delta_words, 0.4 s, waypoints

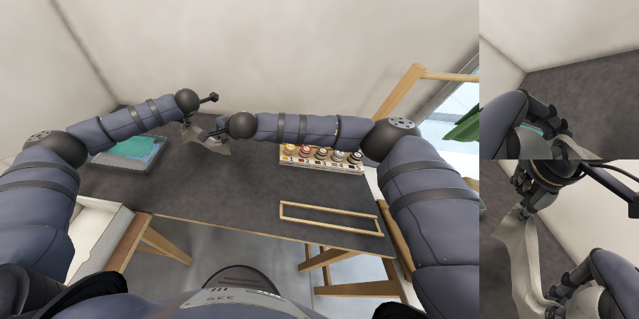R -67 419 458, -12 97 22, -38 -25 89, 0, tips 15 36 125, 24 50 126, 8 50 126, -10 43 56, -22 42 51. L -226 423 546, -14 98 12, 57 18 -81, 0, tips 15 -42 122, 24 -54 124, 6 -55 124, -10 -43 56, -22 -42 51. Base. Head 5 50. Camera 1437, 0 77 64, 100 0 0

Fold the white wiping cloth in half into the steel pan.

R left 31 away 14 tipaway 1 ccw 3 tipleft 1t502523491i496488495m497490494r500500500l500500500 L left 26 away 23 tipaway 2 ccw 7 tipleft 1t502488495i498506497m500506497r500500500l500500500 B500500500 E501500
